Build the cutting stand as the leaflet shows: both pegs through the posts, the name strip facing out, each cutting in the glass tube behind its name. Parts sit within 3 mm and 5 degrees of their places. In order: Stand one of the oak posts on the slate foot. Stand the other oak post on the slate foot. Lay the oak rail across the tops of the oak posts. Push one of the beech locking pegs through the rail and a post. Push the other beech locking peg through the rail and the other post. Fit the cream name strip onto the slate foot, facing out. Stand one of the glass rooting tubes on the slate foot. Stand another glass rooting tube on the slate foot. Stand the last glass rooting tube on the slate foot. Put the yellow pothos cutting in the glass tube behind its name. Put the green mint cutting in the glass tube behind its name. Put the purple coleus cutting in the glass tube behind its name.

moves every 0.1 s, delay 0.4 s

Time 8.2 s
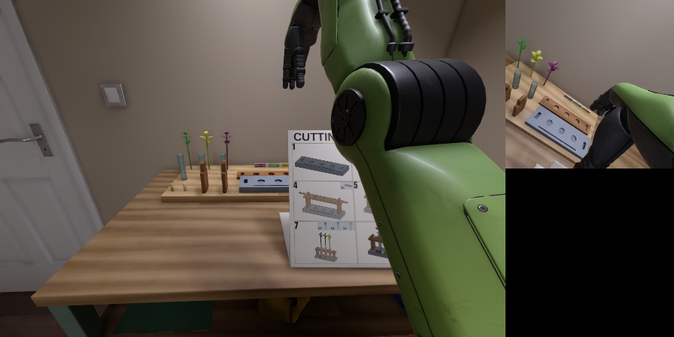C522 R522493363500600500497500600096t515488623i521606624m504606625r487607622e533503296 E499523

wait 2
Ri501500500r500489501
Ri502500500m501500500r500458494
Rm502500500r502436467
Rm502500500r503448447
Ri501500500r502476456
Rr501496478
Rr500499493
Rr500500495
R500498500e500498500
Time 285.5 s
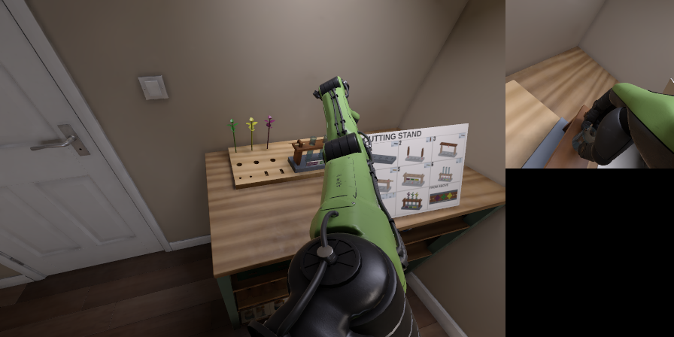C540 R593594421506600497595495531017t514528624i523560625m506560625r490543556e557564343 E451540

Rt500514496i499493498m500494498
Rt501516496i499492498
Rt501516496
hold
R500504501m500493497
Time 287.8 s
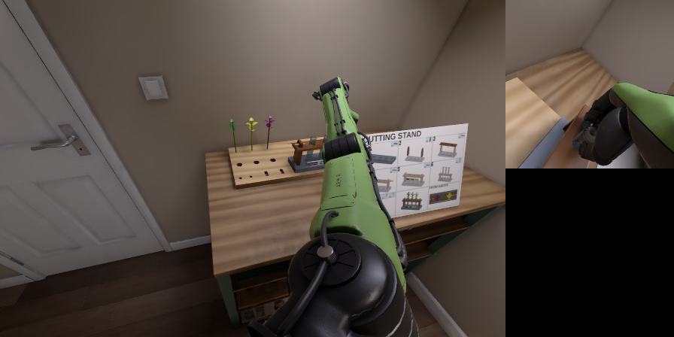C540 R593595422506600496594495535017t514529624i524560625m506561625r490543556e557564343 E451540

R500499501500499499500
R499499501
R499499500500500498500t502513497i499492498m500494498
Rt502510497i499494498m500495498
hold
R500501500500501500500
R500503500
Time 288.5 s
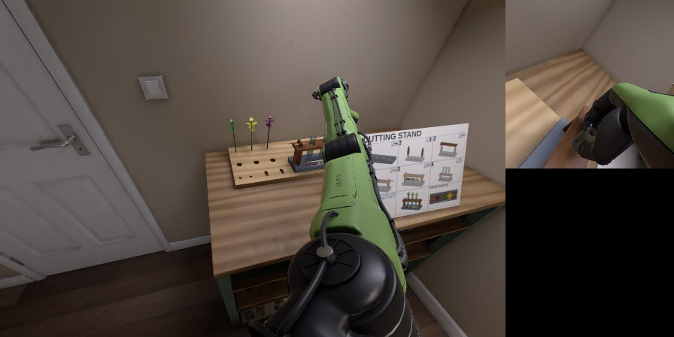C540 R593594422508600495593494535017t514529624i524560625m506561625r490543556e557565342 E451540

R500504499500501500500
R500503500500501500500
R500502500
hold
hold
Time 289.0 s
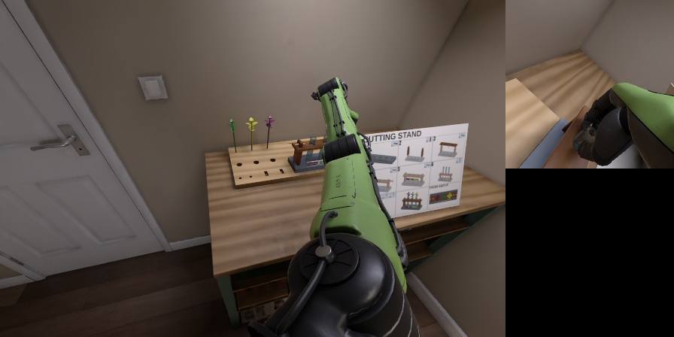C540 R593595421509600495594494535017t515528624i524560625m507561625r490543556e557565342 E451540

hold
Rt501505499i499497499m500498499
Rt500500501i500500501m500500501
Rt500498500i500502500m500502500
Rt500497500i500503500m500503500
Rt500497499i500504499m500504499
Rt500493500i500510500m500510500r500499502
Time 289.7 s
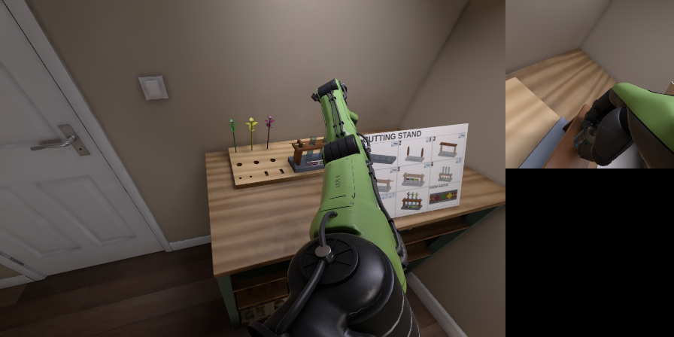C540 R593595421509600496594493534018t515527624i524561625m507561625r490543556e557565343 E451540

Ri500510500m500510500r500498506
Rt500497500r500498508
Rr500498506
Rr500499505
Ri500501500
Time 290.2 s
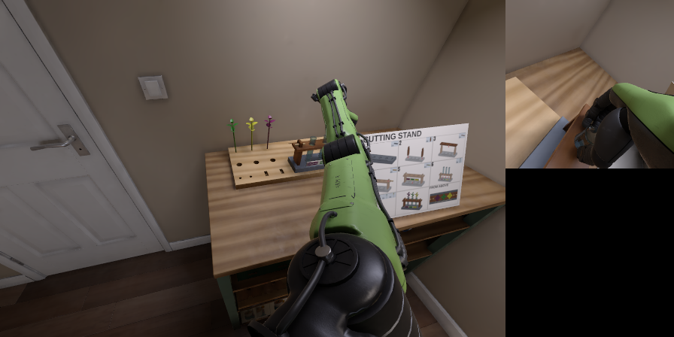C540 R593596421509600495594494534035t514521624i524570625m507571625r490542558e557565342 E451540

hold
hold
R499493500501500500500
R499485500
R500479499502499500500e504495499
R501478498502498500500
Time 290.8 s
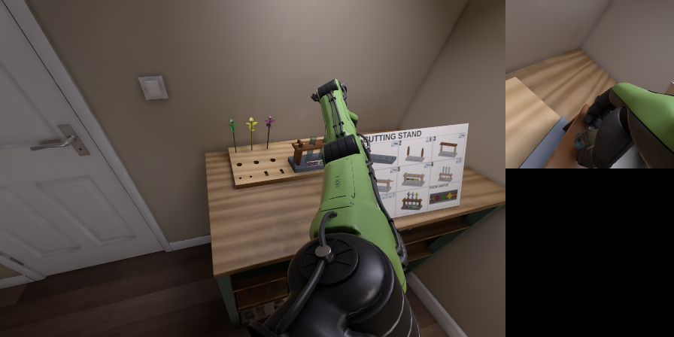C540 R593596421509600495594493534038t515520624i524574625m507574625r490540566e557565342 E451540

R501484497500497499500t500500501
R502490497498496497500
R501497498
R500499498499499499500
R500499499
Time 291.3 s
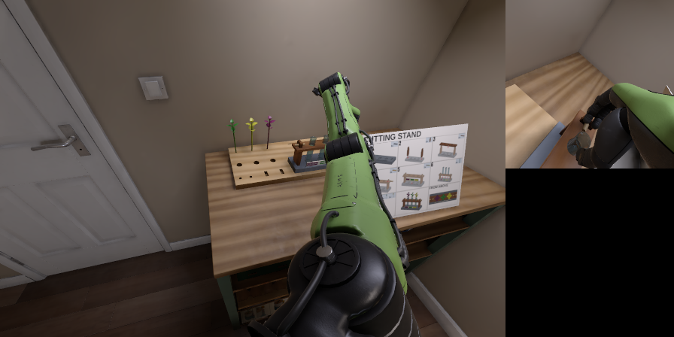C540 R593587421509600498593492535038t515520624i524574625m507574625r490540566e559563342 E451540

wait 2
Rt500496500i499505501m499496498
Rt501487501i497515502m498483487
Rt501476500i496525500m499471467
Rt501474499i495524498m500476458
Rt500479497i494517496m501488464
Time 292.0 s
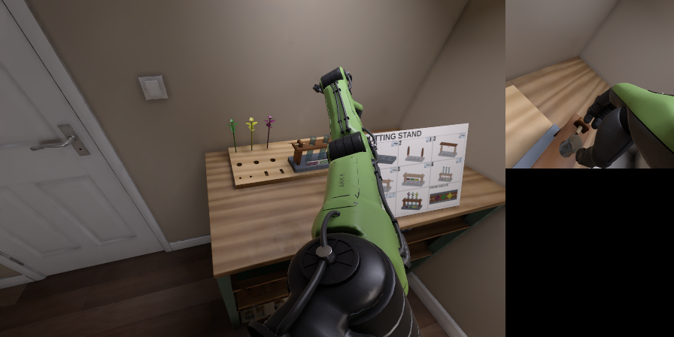C540 R594586420511599496592491539039t514520625i524575625m506573625r490540566e559563342 E451540

Ri495508498
Rm501500492
hold
hold
R501500498498498498500t500510501i500496501
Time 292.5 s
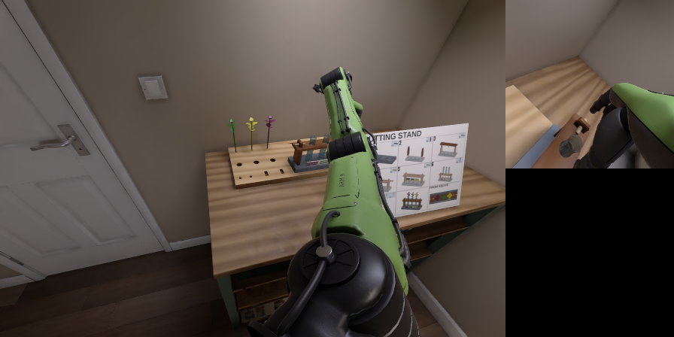C540 R594586420511599496592491539068t515490624i517604624m506544579r490540566e559563342 E451540

R502499497495495496500t500518502i500489502
R504498495492492493500i500489501
R506498493490490491500t500514500i500486500
R509499491486488488500t500511500i500489500
R511499491484486486500t500511500i500488500
